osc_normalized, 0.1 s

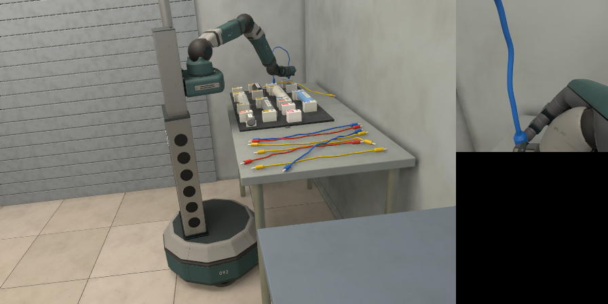R 673 472 891, 23 78 -58, 97 -15 19, 0, tips 16 37 124, 16 59 125, 7 45 63. Base. Camera -169 -1700 1371, 16 91 -39, 97 -22 -10

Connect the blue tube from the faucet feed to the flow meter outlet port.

[-0.002, -0.001, -0.013, 0.000, 0.000, 0.000, 1.00, 0.000, 0.000, 0.000, 0.000, 0.000, 0.000, 0.000, 0.000, 0.000, 0.000, 0.000, 0.000]
